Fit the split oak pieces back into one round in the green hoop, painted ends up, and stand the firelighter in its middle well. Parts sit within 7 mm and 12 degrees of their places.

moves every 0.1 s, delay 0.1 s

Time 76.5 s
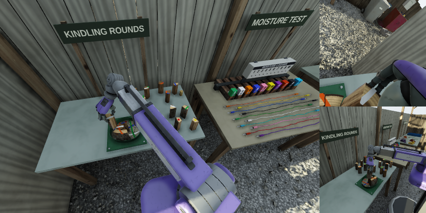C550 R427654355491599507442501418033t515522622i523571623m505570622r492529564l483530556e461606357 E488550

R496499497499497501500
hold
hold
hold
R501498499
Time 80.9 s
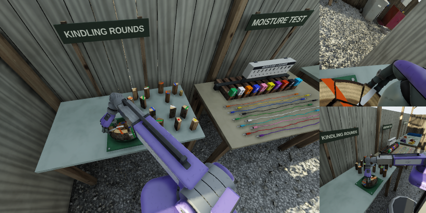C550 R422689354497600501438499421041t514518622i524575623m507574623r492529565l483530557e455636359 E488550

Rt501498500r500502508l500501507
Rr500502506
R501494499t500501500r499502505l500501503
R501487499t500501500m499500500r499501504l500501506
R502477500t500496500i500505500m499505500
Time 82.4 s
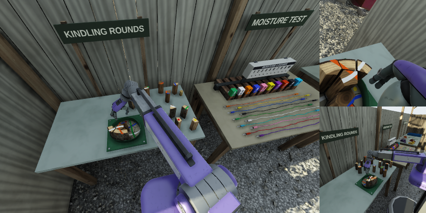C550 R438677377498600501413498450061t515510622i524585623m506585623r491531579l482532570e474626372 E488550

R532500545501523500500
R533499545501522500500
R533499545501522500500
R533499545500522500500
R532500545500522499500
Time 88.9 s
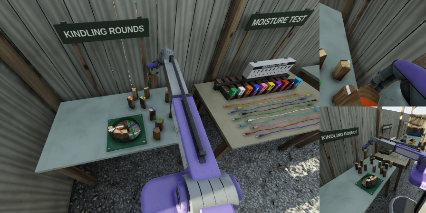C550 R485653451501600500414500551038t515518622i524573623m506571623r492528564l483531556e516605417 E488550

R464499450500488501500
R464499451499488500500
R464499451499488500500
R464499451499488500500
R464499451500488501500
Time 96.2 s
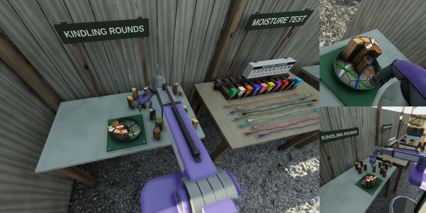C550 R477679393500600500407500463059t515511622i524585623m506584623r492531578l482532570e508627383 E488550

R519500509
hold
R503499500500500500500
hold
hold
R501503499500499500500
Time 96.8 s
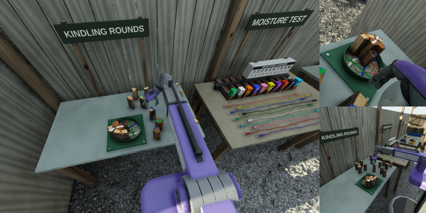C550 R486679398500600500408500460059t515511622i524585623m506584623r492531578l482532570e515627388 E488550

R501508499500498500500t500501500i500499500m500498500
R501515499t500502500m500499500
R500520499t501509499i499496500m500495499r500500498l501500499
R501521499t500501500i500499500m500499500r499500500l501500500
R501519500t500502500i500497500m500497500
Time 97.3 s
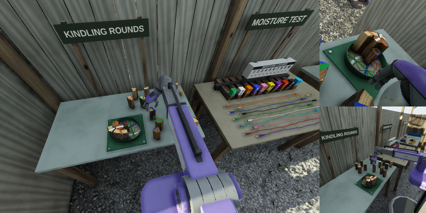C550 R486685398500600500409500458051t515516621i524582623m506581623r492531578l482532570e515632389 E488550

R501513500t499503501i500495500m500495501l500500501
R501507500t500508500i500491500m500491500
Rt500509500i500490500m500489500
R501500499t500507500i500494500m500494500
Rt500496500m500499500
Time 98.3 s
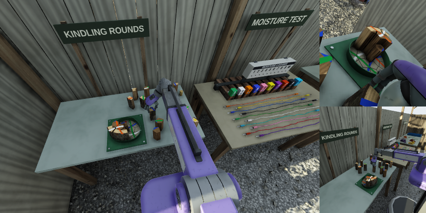C550 R487690398500600500409500458036t515520621i524572623m506570622r492530575l483531567e515637389 E488550

Ri498477495r500499496l501499496
Rr500499496l501499496
Rr500499496l500499496
Rt505537485r500499496
Rr500499496l500500498
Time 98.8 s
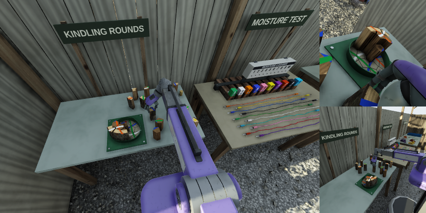C550 R486690398500600500409500458036t514520622i525572623m506569623r492529569l483530559e515637389 E488550

R501497499r500499496
R501492499500502500500
R500481499500506500500r500500497l500501499
R500467499501511500500
R501454499501514500500
R502445497503517501500
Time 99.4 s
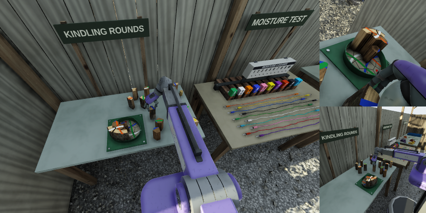C550 R486684398500600500407500464036t514520622i525572623m506570623r492528565l483531557e516632387 E488550

R501441494504519501500r500501498
R500441490507520501500
R495449490506520501500
R489462492503521501500
R482477497498521501500
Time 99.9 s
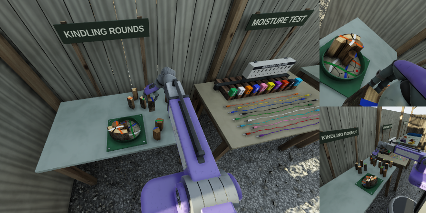C550 R486659396500600507400501494036t514520622i525572623m506570623r492529564l483531557e518610373 E488550

R480489501494521501500
R478496501493520501500
R476499498495521501500
R474499493498521501500
R474500491501522501500
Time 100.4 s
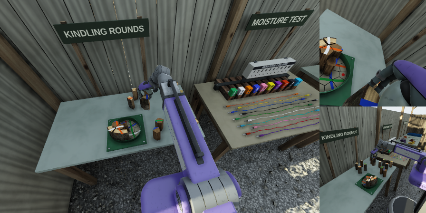C550 R476653395501600500404501527036t514520622i525572623m506570623r492529564l483531557e511606367 E488550

R475500490501522500500
R474499490501522500500
R474499491500522500500
R474499491501522501500
R474499491501522501500
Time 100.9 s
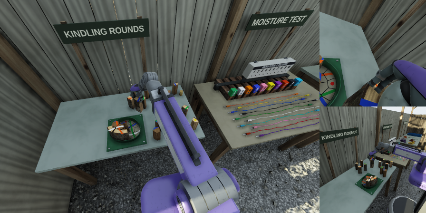C550 R464653391501600500419501559036t514520622i525572623m506570623r492529564l483531557e498606355 E488550

R474499491501522501500
R474499491500522500500t506537485i496477494m500482493
R474499491500522500500
R474499491500522500500
R474499491500522501500
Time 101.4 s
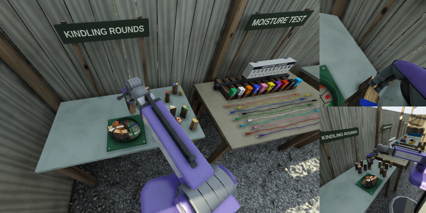C550 R451654387500600500445500584036t516520622i523572623m507569623r492529564l483531557e484607345 E488550

R474499491500522501500
R474499491500522500500
R474499491500522500500
R474499491500522500500
R475499491500522500500
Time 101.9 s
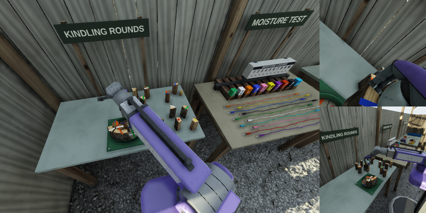C550 R439654383500600500478500598036t516520622i523572623m507569623r492529564l483531557e466607339 E488550

R474499491500522500500
R474499491500522500500
R474499491500522500500
R475499492500522500500
R476499492500521501500
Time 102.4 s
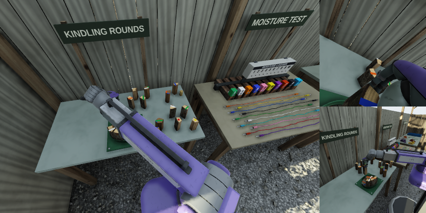C550 R426654379500600500514500599036t516520622i523572623m507569623r492529564l483531557e446606335 E488550

R480499493500518500500
R486498495500512500500t503537485
R492498497500507500500
hold
hold
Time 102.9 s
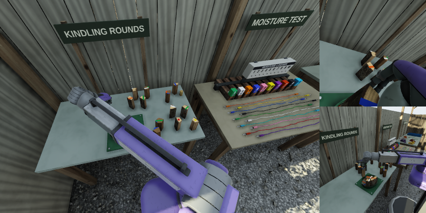C550 R418654376500600500538500592036t516520622i523572623m507569623r492529564l483531557e432606335 E488550

hold
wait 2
R502499500
hold
hold
R501499500
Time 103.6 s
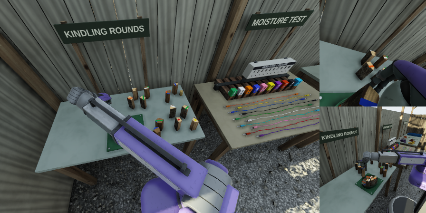C550 R417654376500600500539500592036t516520622i523572623m507569623r492529564l483531557e431606335 E488550

hold
Rt502537485i498478494
hold
R502501500500500501500
R503505500t504536486
R503512500
R502518499
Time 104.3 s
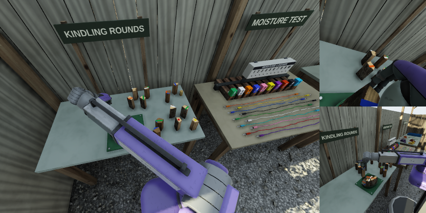C550 R418655376499600500539500592036t514520622i524571623m507570623r492529564l483531557e432607335 E488550

R501524499
R501525499
R502526498
R503526498
R503527498
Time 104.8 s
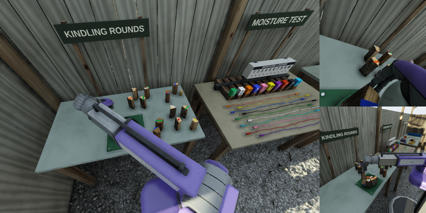C550 R418666376499600500539500592036t514520622i524571623m507569623r492529564l483531557e432616334 E488550

R503526499
R502526499t506537485i498479495
R502525499
R501525499
R501522499
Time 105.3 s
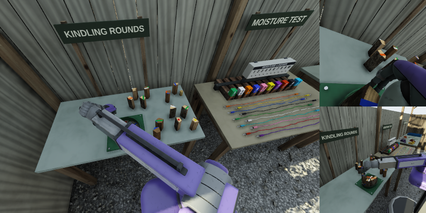C550 R418679375499600500539500592036t515520622i524572623m507569623r492529564l483531557e433628334 E488550

R501518500
R501514500
R501509500
R501505500
hold
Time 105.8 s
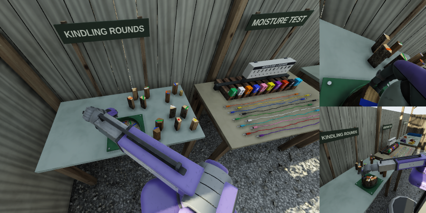C550 R419688375499600500539500592036t515520622i524572623m507569623r492529564l483531557e433635334 E488550

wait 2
Rt502520495i499489498m499491497
R501499499t500499500i500499500m500500501r500500501
Ri500501500m500501500r499500500
Rr500500499
R501499500t500501500i500501500m500501499r500500499
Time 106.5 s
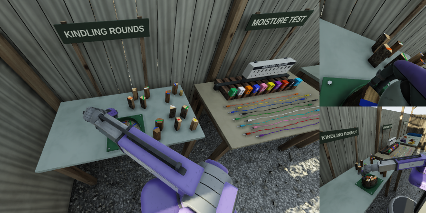C550 R418688375499600500539500592040t515517622i525573623m507571623r492529565l483531557e433635334 E488550

Rt500500499i500501500
Rt500496500i500505500m500505500r500500501
Rt500494500i499508500m500509500r500500503l500500502
Rm500509500r499501509l500500509
Rt500498500l500500506
Rm499502500r499501506l500501509
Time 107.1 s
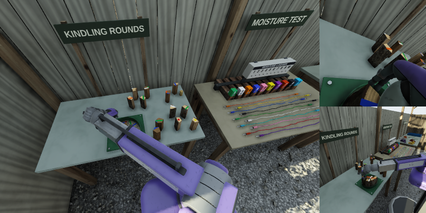C550 R419688375499600500539500592053t515512622i524581623m507580623r492529568l483531560e433635334 E488550

R501495500t500501500r500501503
R501488500r500501503l500501505
R501479500t500499500i500502500m500502500r500501502
R503471501r500501502l500501502
R510473505500498500500l500501502
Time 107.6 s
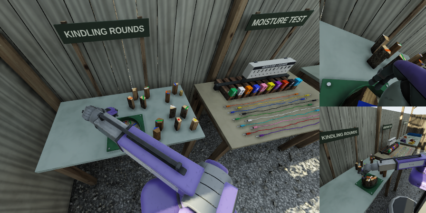C550 R418685375499600500539500592055t515513622i524582623m506582623r492531577l482531569e433632334 E488550

R521481513500496500500
R533493522500494500500
R543498530500492500500
R549500533500491500500
R551500534500491500500
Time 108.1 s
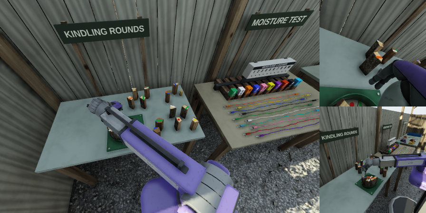C550 R429678383499600500532500595057t515512622i524584623m506584623r492532579l482532570e444626340 E488550

R551500534501491500500
R551500534501491500500
R550500533501491500500
R551499534500491500500
R551499534500491500500
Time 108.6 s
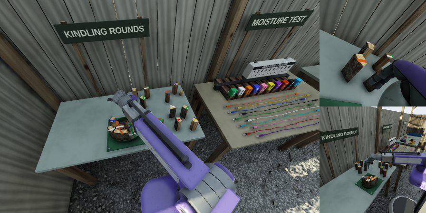C550 R452678399499600500518500598057t515512622i524584623m506584623r492532579l482532570e467626352 E488550

R551499534501492500500
R551500534501492499500
R551500534501491499500
R551500534500491500500
R551500534500491500500
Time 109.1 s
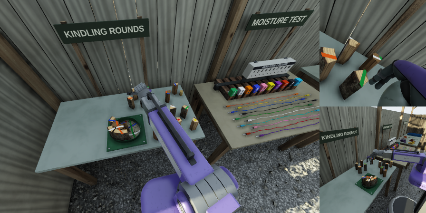C550 R475678416500600500503500600057t515512622i524584623m506584623r492532579l482532570e489627365 E488550

R551500534501491500500
R551500534501491500500
R551500534501491500500
R551500534500491499500
R549500533500491499500
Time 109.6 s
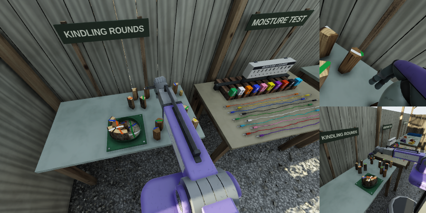C550 R498679432499600500488500599057t515512622i524584623m506584623r492532579l482532570e511627381 E488550

R548499531500492499500
R541499527501493500500
R529499518501495500500
R516499510
hold
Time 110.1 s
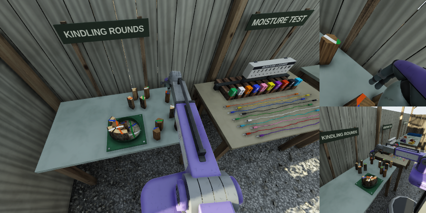C550 R517679446500600500476500597057t515512622i524584623m506584623r492532579l482532570e530627395 E488550

hold
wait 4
R500499499
hold
hold
R500499499
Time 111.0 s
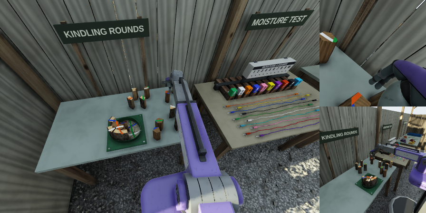C550 R519679447500600500475500597057t515512622i524584623m506584623r492532579l482532570e531627396 E488550

hold
R500500499
R501503499
R501508499t500501500i500501500m500498500
R501515499t500504500i500498500m500496500
R501520499m500497500
R501521499
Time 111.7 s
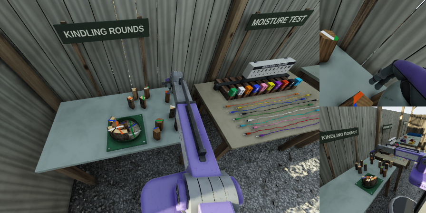C550 R519682447500600500475500597055t515513622i524584623m506582623r492532579l482532570e531630396 E488550

R501518499t500502500i500497500m500498500
R500513499t500505500i500494500m500494500
R500507499t500508500i500492500m500491500
Rt500509500i500493500m500490500
Ri500493500m500495500
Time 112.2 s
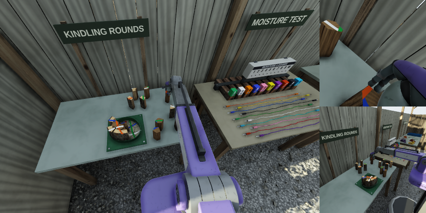C550 R519690447500600500475500597042t515519622i524577623m506575623r492532579l482532570e531637396 E488550

R501500499t500495500m500499500
Rt501510497i499490499m500494498r500499497l500500499
Rt503525491i498484496m500487495r500499496l501499496
Rt504536486i498481495m499483493r500499496
Rr500499496l502499496
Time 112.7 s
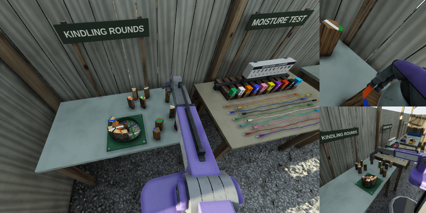C550 R519690447500600500475500597036t515520622i523571623m506570622r492531577l482532568e531637396 E488550

Rt504536485i498478495m499481493r500499496l502500496
Rr500499496l501500496
Rr500499496l501499496
Rr500499496l500499496
Rr500499496
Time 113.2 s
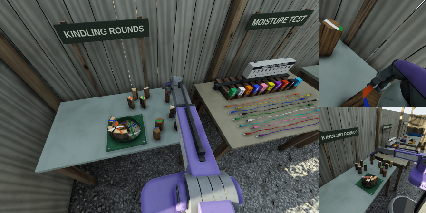C550 R519690447500600500475500597034t515521622i524571623m506570622r492529571l484531562e531637396 E488550

Rr500499496l500500498
R500496499r500499496l500501498
R500492499
R500482499500499500500
R501469500500497500500r500501498
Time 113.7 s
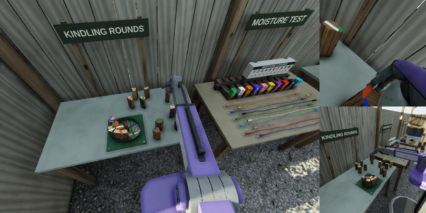C550 R519689447500600500475500597034t515521621i524571623m506570623r492528566l483531557e531636396 E488550

R501455500500495500500
R501446499500494500500
R500442498500494500500i497478494r499500498
R500442498500494500500
R493449494500494501500
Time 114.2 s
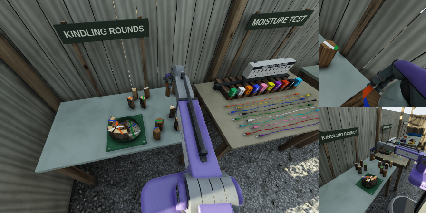C550 R519667446501600500468500595034t515521622i524571623m506570623r492529565l483531557e532620396 E488550

R483460487500494501500
R470474477500494500500
R460487470500494500500
R455496465500495500500
R453499463500495501500
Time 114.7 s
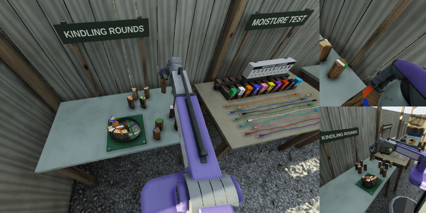C550 R507653438500600500459500591034t515520622i523570623m506569623r492528564l483531557e526606391 E488550

R452500462500495500500
R451500463500495501500
R452499464500495500500
R452499464499495501500
R452499463499495501500
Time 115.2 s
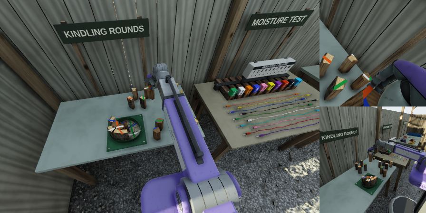C550 R484654421501600501452500588034t515520622i523570623m506569622r492528564l483531557e509606375 E488550

R453500463500495501500
R453499463500494500500
R453499464500494500500
R452499464499495500500
R452500464499495501500
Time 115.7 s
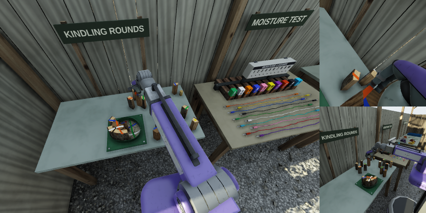C550 R462654403501600500444500583034t515520622i523570623m506569623r492528564l483531557e493607361 E488550

R452499463500495501500
R453499463500495501500
R454499464500495501500
R455499466499495501500
R462499471500496501500
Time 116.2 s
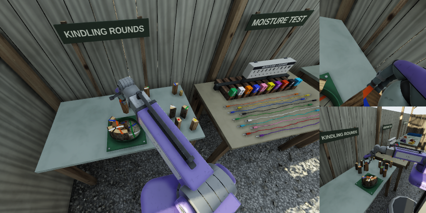C550 R439654387500600500438500579034t515520622i523570623m506569622r492528564l483531557e476607348 E488550

R474499479500497501500
R486499488
hold
hold
hold
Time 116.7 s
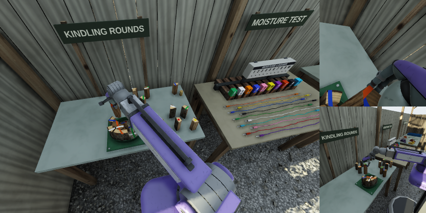C550 R430654379500600500435500576034t515520622i523570623m506569622r492528564l483531557e468607342 E488550

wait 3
R503498500
hold
hold
R501499500
hold
hold
R500501499
R500505499
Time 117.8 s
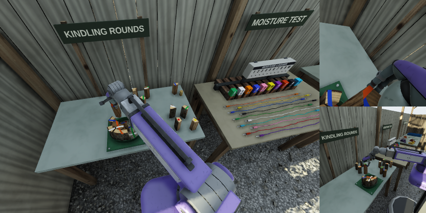C550 R430654380500600500435500576034t515520622i523570623m506569622r492528564l483531557e468607342 E488550

R500512499499500500500
R501518500
R501524500
R501526500
R501526499
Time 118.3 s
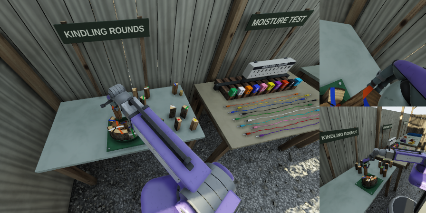C550 R430661379500600499435500576034t515520622i523570623m506569622r492528564l483531557e468612342 E488550

R501526498
R501527494
R500526491
R500526490
R500526492
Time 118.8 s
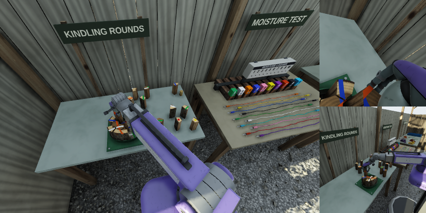C550 R429674378500600499435500576034t515520622i523570623m506569622r492528564l483531557e468623341 E488550

R500525496
R501523498
R501519499
R501514499
R501509500
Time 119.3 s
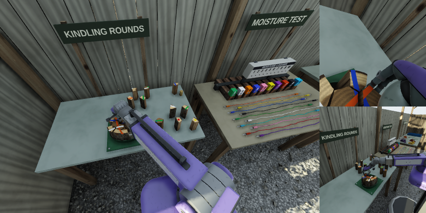C550 R429686376500600499436500576034t515520622i523570623m506569622r492528564l483531557e468633339 E488550

R501505500
hold
Rt504536486m499482493
hold
hold
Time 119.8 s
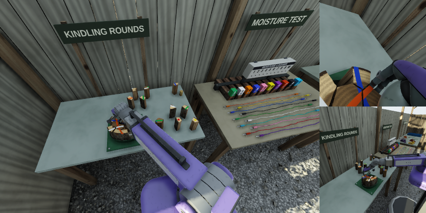C550 R429689376500600499436500576034t515520622i523570623m506569622r492528564l483531557e467635339 E488550

Rt502519495i499489498m500491497r500500499
R501499500t500501500i501500500m501500500r500500501
Rt500499500i500501500m500501500r499500500
Rm500501500r500500499
Ri500501500m500501500r500500499
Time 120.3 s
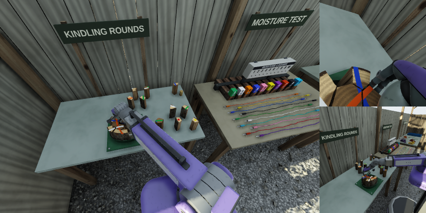C550 R429689376500600499436500576039t515518622i523572623m506571623r491528565l483531557e467635339 E488550

Rt500500499i500501500m500501500
Rt500496500i500505500m500505500r500500501l500500501
Rt500494500i500510499m500508500r500500504l500500502
Rm500508500r500502509l500500508
Rt500499500i500504500l500501510
Rr499502507l500501509
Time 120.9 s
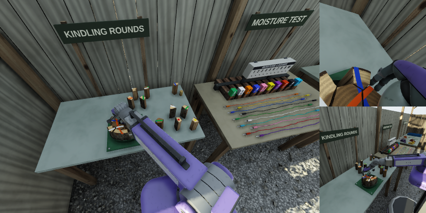C550 R429689376500600499435500576053t515512622i523582623m506580623r492529572l483531562e467635339 E488550

R501494500l500500505
R501487500m501500500r500501503l500500504
R501477500t500497500i500503500m501504500l500501502
R502471501500501500500l500501502
R507472510500503500500
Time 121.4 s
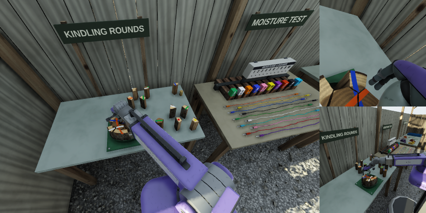C550 R429683376500600499436500576056t515512622i523583623m507583623r492531578l482532569e467632339 E488550

R514483523500505500500
R521493538500508500500
R526499547500511500500
R529500553501512500500
R530500555501513499500
